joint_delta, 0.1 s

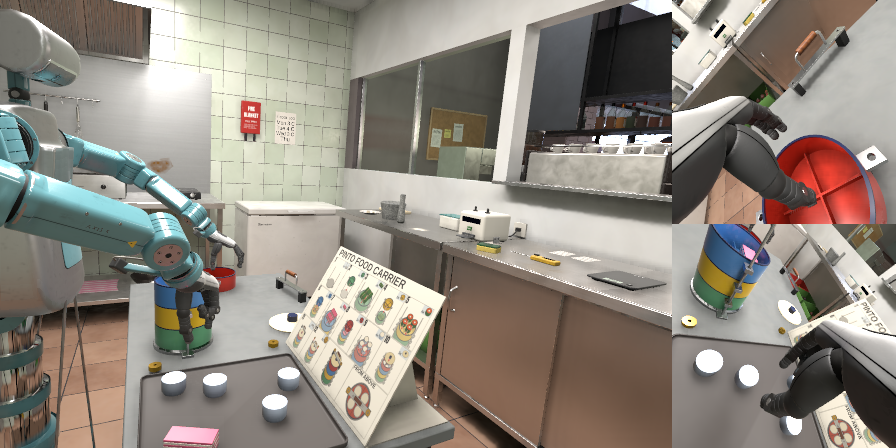R joints 107 93 -128 113 107 -34 -42, 373 -376 951, 3 4 -100, 69 72 5, 26, tips 15 18 124, 15 75 125, 6 44 74. L joints 79 53 -110 83 39 -30 66, 567 344 863, 5 0 -100, -100 1 -5, 82, tips 15 2 124, 22 -95 125, 4 -95 125. Torso joints 369. Base. Camera 273 -1104 1279, 45 88 -16, 89 -45 6

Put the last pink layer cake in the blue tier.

R475485478383677452224501t500500500i500501500m500500499 L500499500499500500500501t500500500i500500500m500500500 B500500500
